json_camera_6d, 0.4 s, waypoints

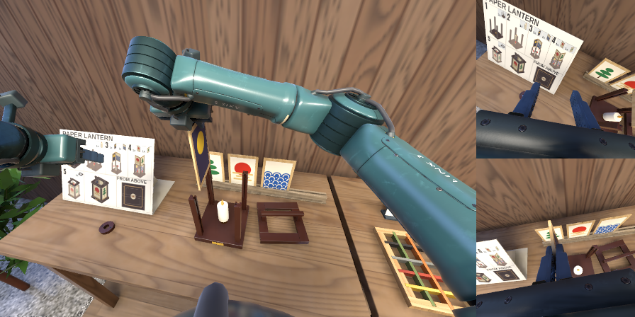R -101 -90 446, 8 15 99, 99 7 -9, 4. L -361 1 412, -9 14 99, 99 -7 10, 52. Base. Camera 603, 0 -80 -61
{"right": {"position": [-0.101, -0.090, 0.446], "rotation": [0.080, -0.986, 0.144, 0.994, 0.068, -0.091], "gripper": 0.004}, "left": {"position": [-0.361, 0.001, 0.412], "rotation": [-0.081, -0.987, 0.138, 0.993, -0.068, 0.096], "gripper": 0.052}, "base": [0.000, 0.000, 0.000]}

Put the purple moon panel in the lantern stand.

{"right": {"position": [-0.117, -0.083, 0.448], "rotation": [0.134, -0.981, 0.143, 0.983, 0.113, -0.141], "gripper": 0.000}, "left": {"position": [-0.360, 0.000, 0.411], "rotation": [-0.080, -0.987, 0.137, 0.993, -0.067, 0.096], "gripper": 0.052}, "base": [0.000, 0.000, 0.000]}
